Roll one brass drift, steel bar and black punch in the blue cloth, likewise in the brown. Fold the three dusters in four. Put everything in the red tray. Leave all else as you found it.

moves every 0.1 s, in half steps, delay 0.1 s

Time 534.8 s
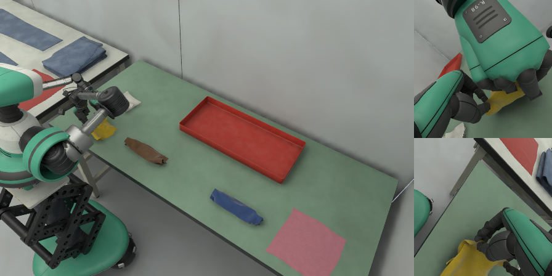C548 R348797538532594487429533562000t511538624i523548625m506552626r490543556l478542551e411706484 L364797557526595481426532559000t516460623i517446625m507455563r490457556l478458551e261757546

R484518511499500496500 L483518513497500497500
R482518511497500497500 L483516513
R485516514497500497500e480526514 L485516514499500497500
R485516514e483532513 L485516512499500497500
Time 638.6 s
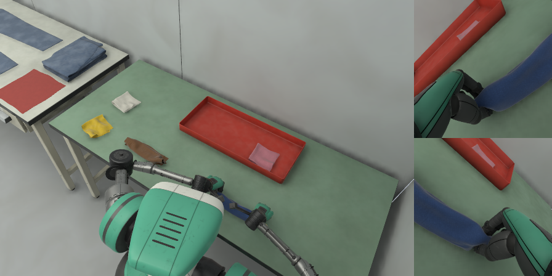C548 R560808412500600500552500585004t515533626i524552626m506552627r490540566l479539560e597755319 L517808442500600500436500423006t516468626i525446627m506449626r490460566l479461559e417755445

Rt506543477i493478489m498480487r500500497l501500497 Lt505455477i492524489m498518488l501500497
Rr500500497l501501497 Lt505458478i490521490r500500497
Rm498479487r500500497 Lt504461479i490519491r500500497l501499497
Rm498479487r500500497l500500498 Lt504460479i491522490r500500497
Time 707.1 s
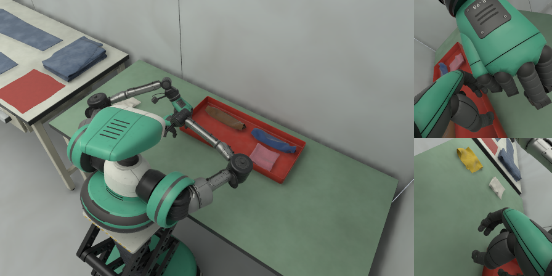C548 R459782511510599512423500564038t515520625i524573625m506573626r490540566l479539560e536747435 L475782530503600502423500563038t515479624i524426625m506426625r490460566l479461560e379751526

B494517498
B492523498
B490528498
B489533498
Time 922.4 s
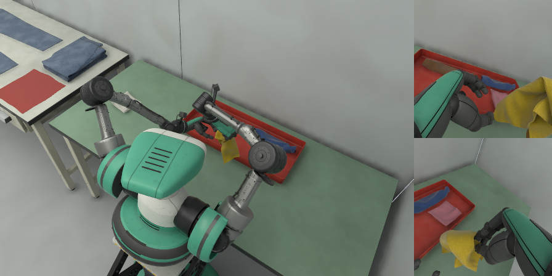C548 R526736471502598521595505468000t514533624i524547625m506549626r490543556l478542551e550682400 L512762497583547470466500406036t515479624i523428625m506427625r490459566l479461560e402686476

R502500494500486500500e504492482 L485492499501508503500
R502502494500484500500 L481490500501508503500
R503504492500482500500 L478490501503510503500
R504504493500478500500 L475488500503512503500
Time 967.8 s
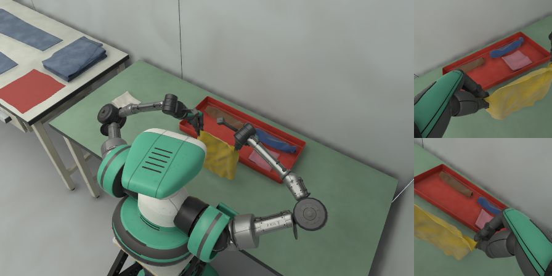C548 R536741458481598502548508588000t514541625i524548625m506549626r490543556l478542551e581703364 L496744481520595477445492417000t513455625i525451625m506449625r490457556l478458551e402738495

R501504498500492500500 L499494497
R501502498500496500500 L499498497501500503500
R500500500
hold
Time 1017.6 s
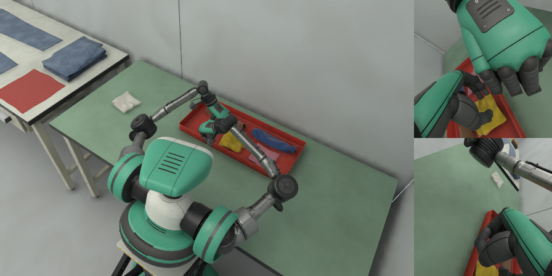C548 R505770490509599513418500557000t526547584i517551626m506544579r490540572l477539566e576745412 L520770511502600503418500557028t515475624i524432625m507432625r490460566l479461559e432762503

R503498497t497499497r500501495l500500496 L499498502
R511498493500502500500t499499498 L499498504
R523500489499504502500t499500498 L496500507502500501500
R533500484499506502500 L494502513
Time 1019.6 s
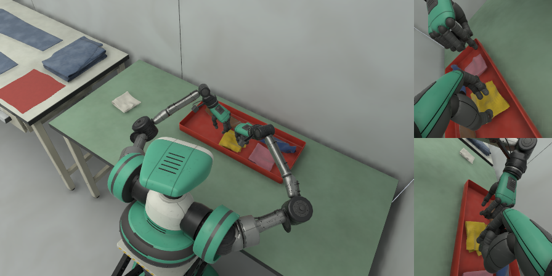C548 R543774493496599512442488581000t521544580i517548625m506544574r490540566l478539560e587752393 L522783522503600506417499556028t515475624i524432625m507432625r490460566l479461559e433765502

R539526547507518511500 L508524501
R536526548507518511500 L508524501
R533526547506516508500 L509524499
R530526544504512506500 L509522499
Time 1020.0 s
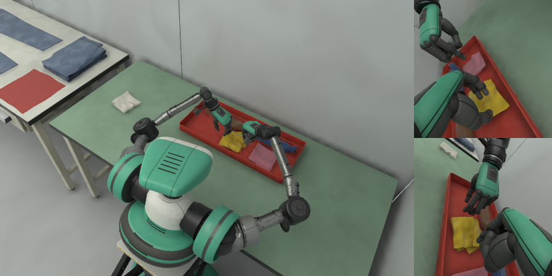C548 R551778503491598518453480586000t521544580i517548625m506544574r490540566l478539560e586756395 L524788522503600506417499556028t515475624i524432625m507432625r490460566l479461559e434767502

R524528542505508504500 L509522499
R522532541 L510522497
R520536541 L510522497
R519536538500500500500e483508530 L510522497
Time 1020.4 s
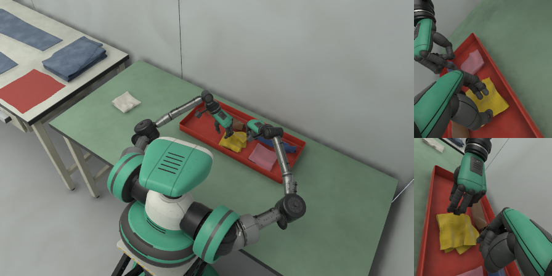C548 R557785512489597521459477588000t521544580i517548625m506544574r490540566l478539560e583760400 L526792522503600506417499556028t515475624i524432625m507432625r490460566l479461559e435769501

R514536532e485508526 L510520497
R512532527e486508523 L508516496
R507526522 L505510497
R506518515 L503508497
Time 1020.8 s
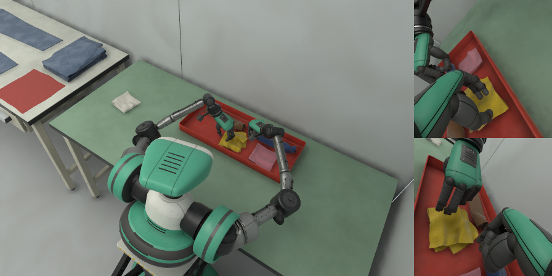C548 R560792519489597520459477588000t521544580i517548625m506544574r490540566l478539560e580762406 L528797521503600506417499556028t515475624i524432625m507432625r490460566l479461559e436771501

R503510510 L503506499
L501502498
R500500500
hold
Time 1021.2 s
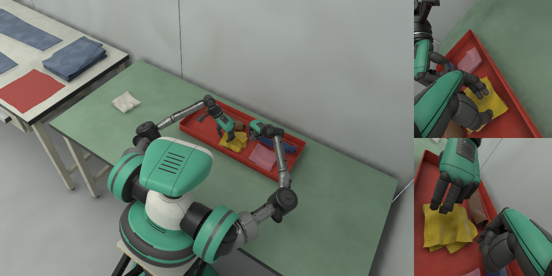C548 R561795522489597520459477588000t521544580i517548625m506544574r490540566l478539560e579763408 L528798521503600506417499556028t515475624i524432625m507432625r490460566l479461559e436771501

hold
hold
R497500495 L500502500
R497502490501500503500
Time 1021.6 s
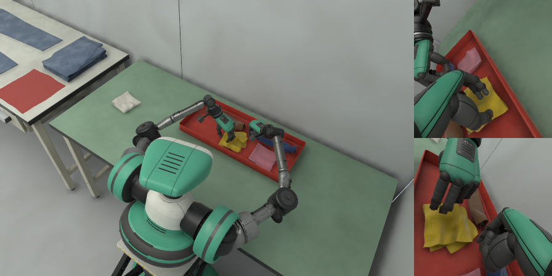C548 R561795522489597521459477588000t521544580i517548625m506544574r490540566l478539560e579763408 L528798521503600506417499556028t515475624i524432625m507432625r490460566l479461559e436771501

R495504484503500503500 L500506500
R493506478503500505500 L500508500
R492510474504500506500 L500510500
R492512474504500508500 L500510500
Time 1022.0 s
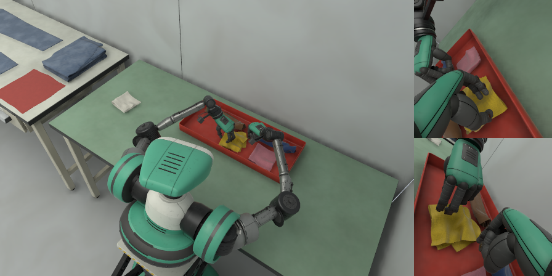C548 R560796518486597522460474588000t521544580i517548625m506544574r490540566l478539560e581764405 L528800521503600506417499556028t515475624i524432625m507432625r490460566l479461559e436772501

R493514477504500508500 L498512499
R494516481504500506500 L499514497
R494520485504500506500 L498514499
R494520492 L500514500
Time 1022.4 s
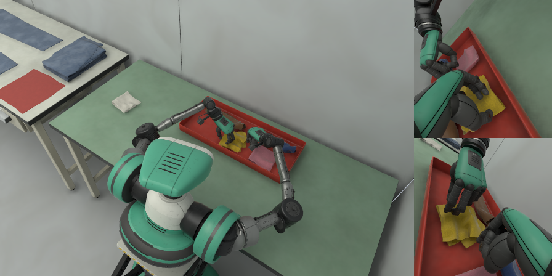C548 R558799514482595525461470587000t521544580i517548625m506544574r490540566l478539560e583768399 L528802521503600506417499556028t515475624i524432625m507432625r490460566l479461559e436773500

R496524494 L500512500e496500501
R496526499 L500512500e496500501
R496526499 L500510500e496500501
R496522499 L500510500
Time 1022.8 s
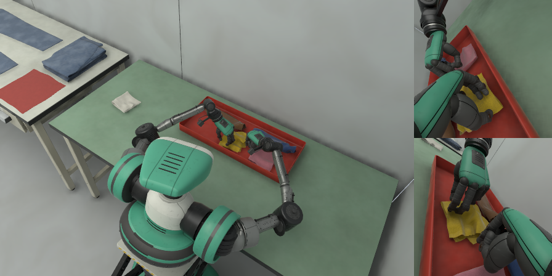C548 R557804513481595526462468587000t521544580i517548625m506544574r490540566l478539560e583771397 L528805521503600506417499556028t515475624i524432625m507432625r490460566l479461559e435774500

R498516499 L500508500
R497512501
hold
hold
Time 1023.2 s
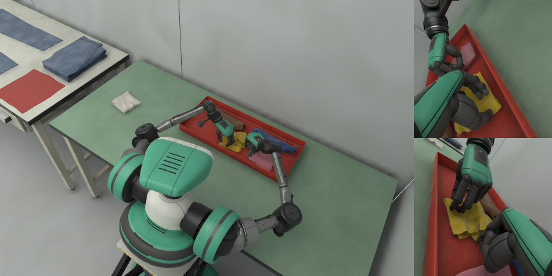C548 R557807513481595526462468587000t521544580i517548625m506544574r490540566l478539560e583773397 L528806521503600506417499556028t515475624i524432625m507432625r490460566l479461559e435774500

R501500498
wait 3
R499500502 L498500499
R499502502
R497504501 L500502500
hold
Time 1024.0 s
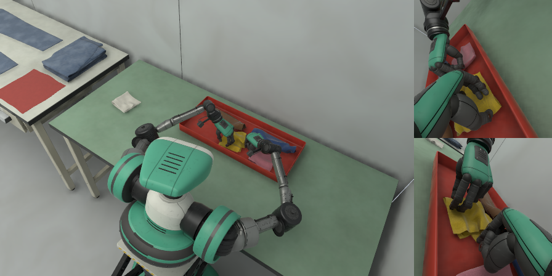C548 R557808513481595526462469587000t521544580i517548625m506544574r490540566l478539560e583773397 L528807521503600506417499556028t515475624i524432625m506432625r490460566l479461559e435774500

R498502499
hold
hold
Li499500501
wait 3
R500500500
R500502500
Li501500500
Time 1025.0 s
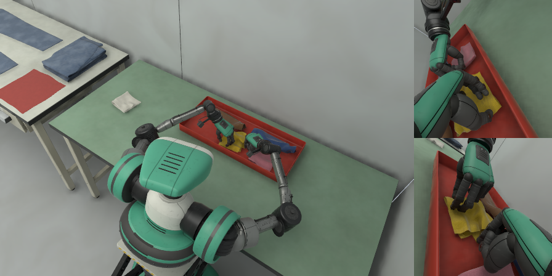C548 R556808513481595526462468587000t521544580i517548625m506544574r490540566l478539560e582773397 L528807521503600506417499556028t515475624i523432626m506432625r490460566l479461559e435774500

hold
hold
R498500499
R497500497 Li500499499
R496500492
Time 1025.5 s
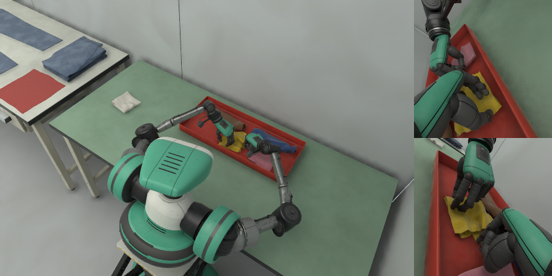C548 R556809513481595526462468587000t521544580i517548625m506544574r490540566l478539560e582773397 L528807521503600506417499556028t515475624i524432626m506432625r490460566l479461559e435774500

R495500490
R495500490
R493500489
R493498489e505494491 Li500500501
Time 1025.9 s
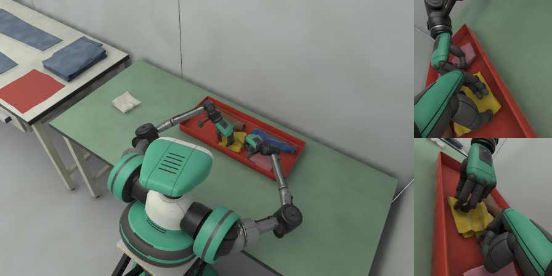C548 R555809512481595526462468587000t521544580i517548625m506544574r490540566l478539560e583773395 L528807521503600506417499556028t515475624i524431625m506432625r490460566l479461559e435774500

R495498490e505494491
R494498492e505496491
R493502489e503500491
R493500489e503500491
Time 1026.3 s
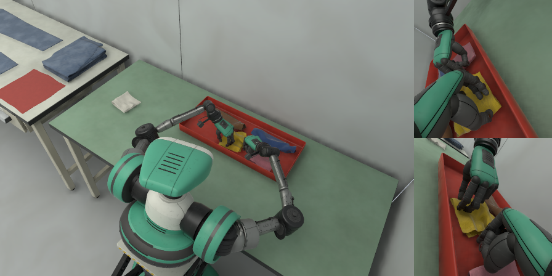C548 R554809510481595526462468587000t521544580i517548625m506544574r490540566l478539560e584773394 L528807521503600506417499556028t515475624i524432626m506432625r490460566l479461559e435774500

R495498490e503498491
R495500490e503500491
R494498492e503498491 Li499500500
R496498492
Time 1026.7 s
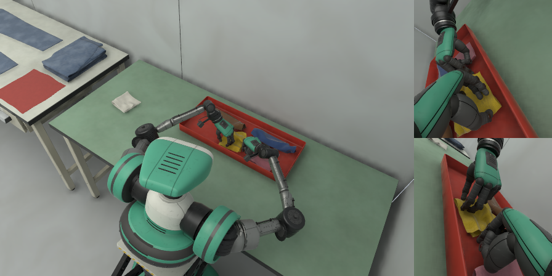C548 R553809507481595526462468587000t521544580i517548625m506544574r490540566l478539560e585772392 L528807521503600506417499556028t515475624i524432626m506432625r490460566l479461559e435774500

R496498494
hold
hold
hold
R505494497 Li501500499
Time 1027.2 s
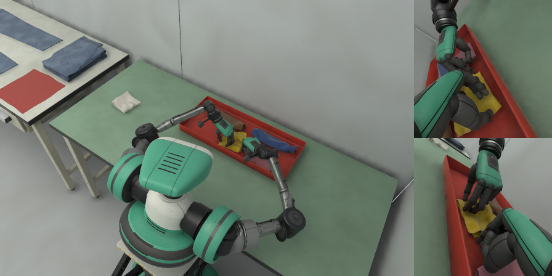C548 R552809507481595526462468587000t521544580i517548625m506544574r490540566l478539560e585772391 L528807521503600506417499556028t515475624i523432626m506432625r490460566l479461559e435774500

R510486497
R513478500
R512476502
R511478506 Li500500501
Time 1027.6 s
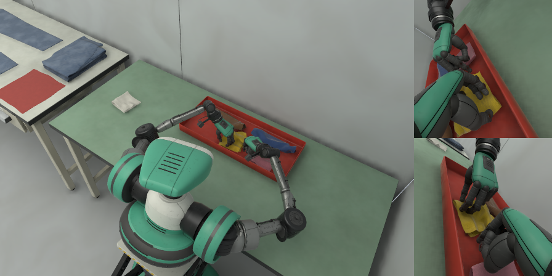C548 R554806507481595526462468587000t521544580i517548625m506544574r490540566l478539560e585771390 L528807521503600506417499556028t515475624i524432625m506432625r490460566l479461559e435774500

R511478510
R514480515
R515480518
R511484518
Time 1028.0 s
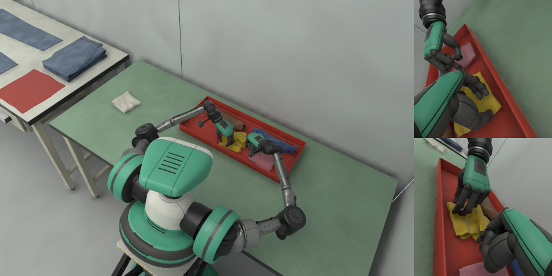C548 R557802509481595526462468587000t521544580i517548625m506544574r490540566l478539560e585770392 L528807521503600506417499556028t515475624i524432626m506432625r490460566l479461559e435774500

R509488516
R505494510
R503496503502500501500
Li499499500
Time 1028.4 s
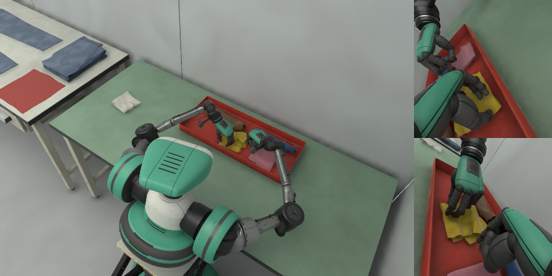C548 R558800512481595526462469587000t521544580i517548625m506544574r490540566l478539560e584769396 L528807521503600506417499556028t515475624i524432626m506432625r490460566l479461559e435774500

hold
R498500499
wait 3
R499502504 Li501500500
R497504508
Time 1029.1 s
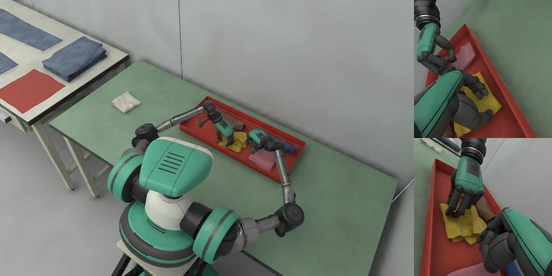C548 R558800512481594527462468587000t521544580i517548625m506544574r490540566l478539560e584770395 L528807521503600506417499556028t515475624i523432625m506432625r490460566l479461559e435774500

R493508515
R490510516
R490514516
R493516515
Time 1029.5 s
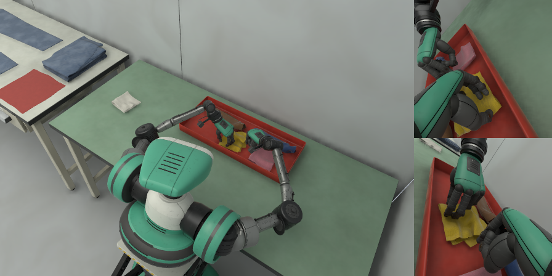C548 R557802514481594526462468587000t521544580i517548625m506544574r490540566l478539560e583770398 L528807521503600506417499556028t515475624i524432625m506432625r490460566l479461559e435774500

R494520511
R494520506
R497520503 Li500500499
R497520501e499502502
